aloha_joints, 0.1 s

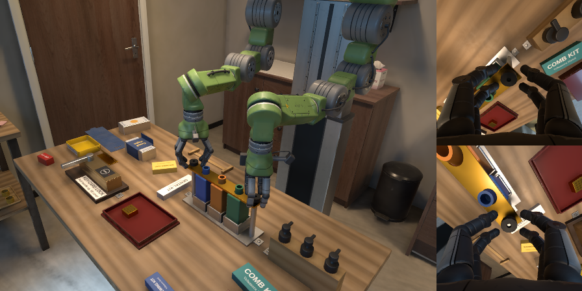R joints -15 3 72 24 42 -122 93, 555 -68 971, 0 0 -100, 82 -58 0, 37, tips 18 -27 147, 18 27 147, -18 27 146, -18 -26 146. L joints -1 0 67 37 47 -130 -87, 555 187 970, 0 0 -100, 71 71 0, 37, tips 19 26 147, 18 -27 147, -18 -27 147, -18 27 147. Torso joints 803. Base. Camera 1130 599 1496, -63 -62 -47, -71 71 3
[-0.021, -0.006, 1.162, 0.653, 0.828, -2.274, -1.513, 0.29, 0.019, 0.026, 0.147, 0.018, -0.027, 0.147, -0.018, -0.027, 0.147, -0.018, 0.027, 0.147, -0.267, 0.060, 1.249, 0.418, 0.740, -2.137, 1.618, 0.30, 0.018, -0.027, 0.147, 0.018, 0.027, 0.147, -0.018, 0.027, 0.146, -0.018, -0.026, 0.146, 0.803, 0.000, 0.000, 0.000]

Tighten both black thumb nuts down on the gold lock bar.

[-0.020, -0.028, 1.238, 0.569, 0.795, -2.222, -1.059, 0.30, 0.019, 0.026, 0.147, 0.018, -0.027, 0.147, -0.018, -0.026, 0.147, -0.018, 0.027, 0.146, -0.265, 0.063, 1.205, 0.480, 0.762, -2.173, 1.194, 0.29, 0.018, -0.027, 0.147, 0.018, 0.026, 0.147, -0.018, 0.027, 0.147, -0.018, -0.027, 0.146, 0.803, 0.000, 0.000, 0.000]
